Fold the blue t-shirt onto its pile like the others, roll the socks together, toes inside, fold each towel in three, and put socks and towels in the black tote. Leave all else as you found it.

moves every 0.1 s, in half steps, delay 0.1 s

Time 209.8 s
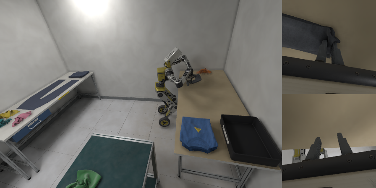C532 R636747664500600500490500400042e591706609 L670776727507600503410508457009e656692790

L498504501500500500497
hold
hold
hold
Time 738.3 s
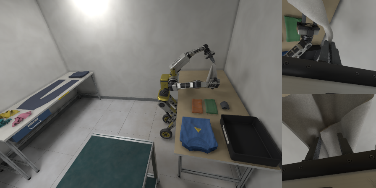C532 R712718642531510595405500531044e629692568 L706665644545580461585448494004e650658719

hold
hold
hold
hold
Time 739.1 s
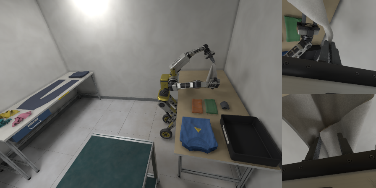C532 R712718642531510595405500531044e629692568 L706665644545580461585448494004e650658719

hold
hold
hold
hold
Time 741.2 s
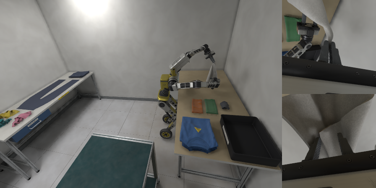C532 R712718642531510595405500531044e629692568 L706665644545580461585448494004e650658719

R511490503
R511492503
R507494502
hold
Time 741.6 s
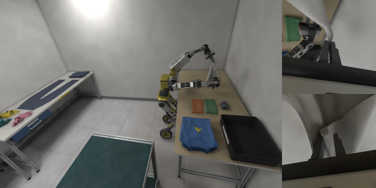C532 R714717643531511595405500531024e631692570 L706665644545580461585448494004e650658719

hold
hold
hold
hold
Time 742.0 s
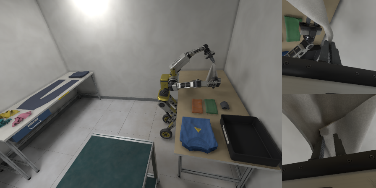C532 R714716643530511595405500531024e631692571 L706665644545580461585448494004e650658719

hold
hold
hold
hold
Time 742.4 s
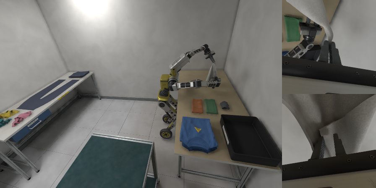C532 R714716643531510595405500531024e631692571 L706665644545580461585448494004e650658719

hold
hold
hold
hold
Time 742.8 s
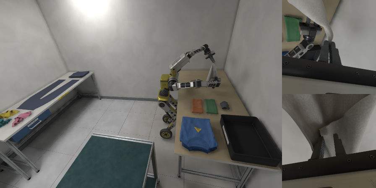C532 R714716643531510595405500531024e631692571 L706665644545580461585448494004e650658719

hold
hold
hold
hold
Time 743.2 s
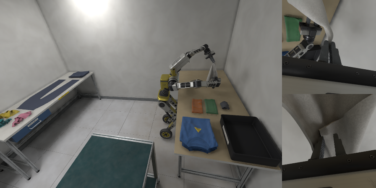C532 R714716643531510595405500531024e631692571 L706665644545580461585448494004e650658719

hold
hold
hold
hold
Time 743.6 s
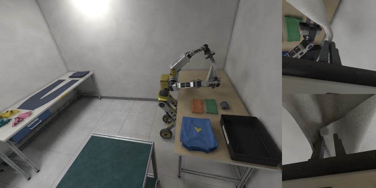C532 R714716643531510595405500531024e631692571 L706665644545580461585448494004e650658719

hold
hold
hold
hold
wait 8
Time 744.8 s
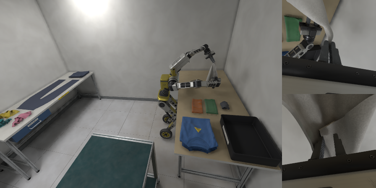C532 R714716643531510595405500531024e631692571 L706665644545580461585448494004e650658719

hold
hold
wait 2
R495502491500498500520
R490504482
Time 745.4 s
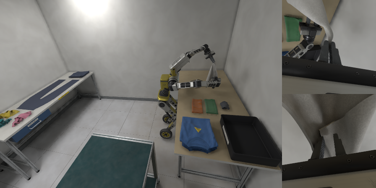C532 R714716643531510595405500531024e631692571 L706665644545580461585448494004e650658719

R489504478500498500500
R490504480500496500500
R488504481
R490504482500496500500
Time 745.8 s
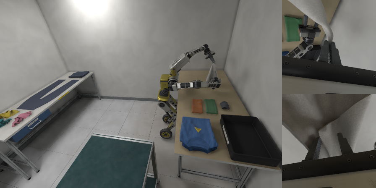C532 R712717639529510595404500529044e629692568 L706665644545580461585448494004e650658719

R492502488500492500500 L500500500500508500500
R498502494500488500500 L500500500500518500500
R500500500500486500500 L500500500498522501500
R500500500500486500500 L500500500498524501500
